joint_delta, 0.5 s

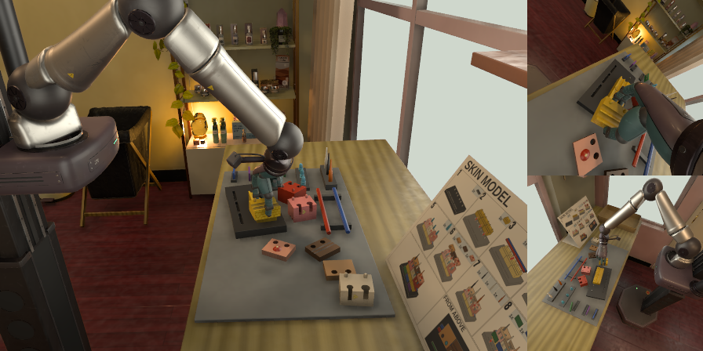R joints 25 63 29 88 10 49 -121, 504 59 105, -1 0 -100, -28 96 0, 47, tips 15 15 124, 24 78 125, 7 78 125, -10 42 56, -22 42 51. Torso joints 857. Base. Camera 516 -834 615, -1 90 -43, 100 -1 -4

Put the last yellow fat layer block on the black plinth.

R502469538631623248623485t502531492i498483497m499484496r500500500l500500500 B500500500
